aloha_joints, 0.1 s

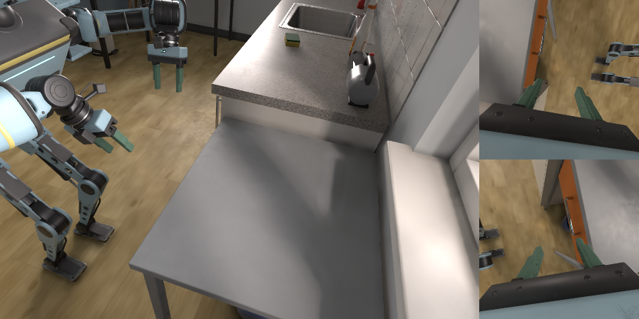R joints 132 42 -91 126 -102 68 -6, 481 -82 910, 36 34 -87, 93 -1 38, 64. L joints 123 50 -70 112 -79 90 -28, 493 180 961, 9 -31 -95, -99 1 -10, 64. Torso joints 314. Base. Camera 931 -570 1437, -17 72 -67, 95 30 8
[2.139, 0.871, -1.215, 1.950, -1.387, 1.573, -0.489, 0.58, 2.299, 0.738, -1.590, 2.196, -1.782, 1.189, -0.104, 0.58, 0.314, 0.000, 0.000, 0.000]

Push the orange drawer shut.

done
